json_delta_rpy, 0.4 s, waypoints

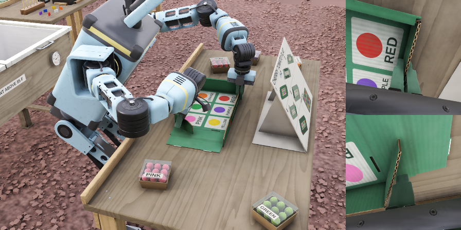R 366 -220 840, -30 3 -96, -10 -99 0, 0. L 579 51 830, -3 0 -100, 99 -10 -3, 2. Base. Camera 644 -1392 1636, -21 82 -53, 97 22 -4

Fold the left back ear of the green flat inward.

{"right": {"position": {"x": 21.6, "y": 65.6, "z": -0.3}, "rotation": {"roll": 0.0, "pitch": -0.3, "yaw": 0.0}}, "left": {"position": {"x": -0.3, "y": -0.1, "z": -2.0}, "rotation": {"roll": 0.1, "pitch": 0.0, "yaw": -0.3}, "grip": 0.00}, "base": {"forward": 0.0, "left": 0.1, "turn_left": 0.0}}
